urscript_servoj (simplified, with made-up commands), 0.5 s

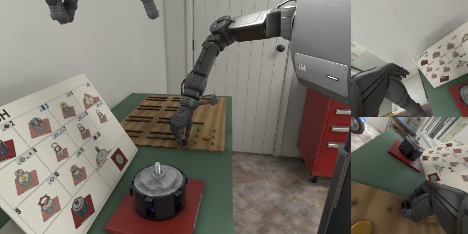R joints 83 63 -121 117 51 -23 24, 425 -190 22, 0 0 -100, 64 77 0, 9, tips 13 25 104, 12 56 105, 5 36 57, -8 34 51, -17 33 46. L joints 144 48 -124 102 98 -67 49, 538 223 420, 0 0 -100, -100 0 0, 81, tips 13 10 103, 18 -89 104, 3 -90 105, -11 -90 102, -24 -88 86. Torso joints 792. Base. Camera 477 526 410, -4 -92 -38, -100 5 -3
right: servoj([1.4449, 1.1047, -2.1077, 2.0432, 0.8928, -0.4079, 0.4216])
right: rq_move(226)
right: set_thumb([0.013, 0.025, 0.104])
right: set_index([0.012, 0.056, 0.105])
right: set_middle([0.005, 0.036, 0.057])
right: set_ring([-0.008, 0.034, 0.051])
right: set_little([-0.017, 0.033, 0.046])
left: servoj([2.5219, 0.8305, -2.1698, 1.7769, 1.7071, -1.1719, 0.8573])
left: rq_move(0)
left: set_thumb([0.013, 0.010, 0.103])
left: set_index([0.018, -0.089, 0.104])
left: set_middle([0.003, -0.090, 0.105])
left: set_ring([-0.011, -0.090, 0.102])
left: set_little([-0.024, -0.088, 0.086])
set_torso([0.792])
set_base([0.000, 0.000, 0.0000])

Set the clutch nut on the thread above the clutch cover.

right: servoj([1.4913, 1.1166, -2.1158, 2.0726, 0.9430, -0.4313, 0.3930])
right: rq_move(255)
right: set_thumb([0.014, 0.036, 0.101])
right: set_index([0.014, 0.044, 0.102])
right: set_middle([0.005, 0.037, 0.053])
right: set_ring([-0.008, 0.034, 0.049])
right: set_little([-0.018, 0.033, 0.044])
set_base([0.000, 0.000, 0.0001])
